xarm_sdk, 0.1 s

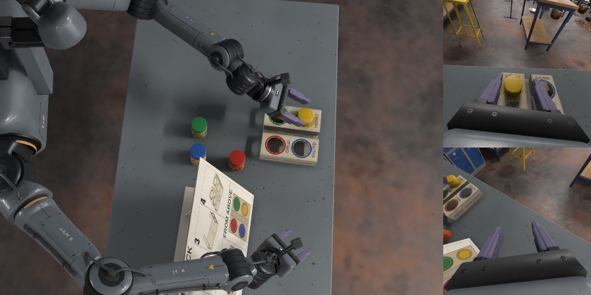R 710 -359 116, 56 44 -71, 62 -79 0, 60. L 759 22 89, 80 -25 -54, -29 -96 0, 60. Base. Camera 460 -774 1965, 4 35 -94, 100 -4 2
right.set_servo_cartesian([710.3, -359.2, 115.5, 179.7, -45.0, 38.4])
right.set_gripper_position(543)
left.set_servo_cartesian([758.8, 22.3, 89.2, 179.5, -57.2, -16.4])
left.set_gripper_position(541)
base.move(0.0, 0.0, 0.0)

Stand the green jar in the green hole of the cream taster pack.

right.set_servo_cartesian([710.0, -358.8, 115.2, 179.7, -45.0, 38.4])
left.set_servo_cartesian([717.4, 22.1, 100.2, 179.5, -57.2, -17.4])
left.set_gripper_position(649)
base.move(0.0, 0.1, 0.0)
